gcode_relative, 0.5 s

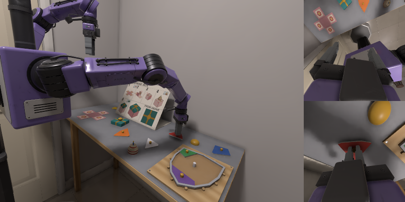R 610 -408 29, 0 0 -100, -71 -70 0, 11. L 296 -22 441, 0 0 -100, -61 -79 0, 94. Base. Camera -107 -719 399, 79 57 -24, 60 -80 8

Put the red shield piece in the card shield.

T1 G91 G1 X-61.8 Y-35.9 Z28.6 A0.1 B0.2 C45.2 S0.0
